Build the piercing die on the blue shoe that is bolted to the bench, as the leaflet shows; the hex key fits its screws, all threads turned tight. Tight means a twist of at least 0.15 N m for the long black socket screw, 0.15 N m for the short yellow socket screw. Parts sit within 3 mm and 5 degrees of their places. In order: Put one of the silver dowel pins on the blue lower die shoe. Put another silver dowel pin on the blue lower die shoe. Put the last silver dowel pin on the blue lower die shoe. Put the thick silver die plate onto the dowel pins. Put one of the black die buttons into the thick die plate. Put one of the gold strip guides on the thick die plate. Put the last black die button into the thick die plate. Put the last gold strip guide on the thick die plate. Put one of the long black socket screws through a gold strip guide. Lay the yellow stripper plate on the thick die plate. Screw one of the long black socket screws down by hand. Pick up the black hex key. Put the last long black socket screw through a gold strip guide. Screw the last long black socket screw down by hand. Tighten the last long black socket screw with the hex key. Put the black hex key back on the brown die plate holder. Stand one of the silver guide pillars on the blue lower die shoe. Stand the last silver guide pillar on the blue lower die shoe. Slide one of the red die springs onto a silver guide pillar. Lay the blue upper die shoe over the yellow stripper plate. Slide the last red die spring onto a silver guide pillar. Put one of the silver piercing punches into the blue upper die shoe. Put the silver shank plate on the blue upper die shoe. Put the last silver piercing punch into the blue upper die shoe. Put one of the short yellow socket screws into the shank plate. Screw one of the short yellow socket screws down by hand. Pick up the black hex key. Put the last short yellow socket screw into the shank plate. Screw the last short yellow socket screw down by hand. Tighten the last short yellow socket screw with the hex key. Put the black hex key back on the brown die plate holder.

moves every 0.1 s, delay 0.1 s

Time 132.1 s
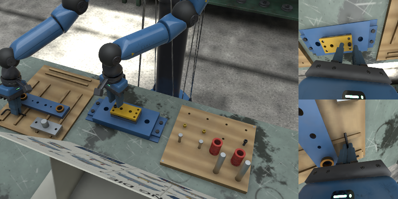C550 R373714412488594468468466412006e435633482 L476698412499600500420500560029e538633462

R501501500500500500500 L541502487501481499500
L546502485501479499500
L548502485500478500500
L548502486500477500500
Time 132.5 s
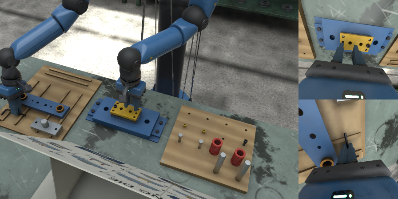C550 R373714412488594468468465412006e435633482 L493698407500600500407500536029e549639464

L548502485500478499500
L548502485500478499500
L548502485500478499500
L548503485500478499500
